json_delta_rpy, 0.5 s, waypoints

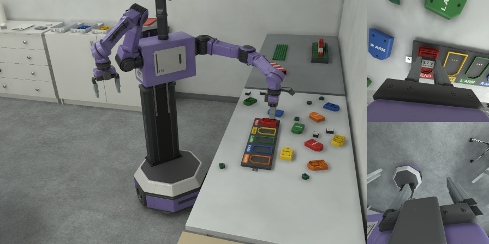R 372 -444 1068, 0 0 -100, 0 -100 0, 94. L 647 336 848, 0 0 -100, 71 -71 0, 33. Base. Camera 1994 -821 1778, -79 37 -48, 45 89 -5

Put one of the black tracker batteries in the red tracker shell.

{"right": {"position": {"x": 0.1, "y": 0.1, "z": 0.0}}, "left": {"position": {"x": 0.8, "y": 0.3, "z": -6.2}, "rotation": {"roll": 0.0, "pitch": -0.1, "yaw": 0.0}, "grip": 0.00}}
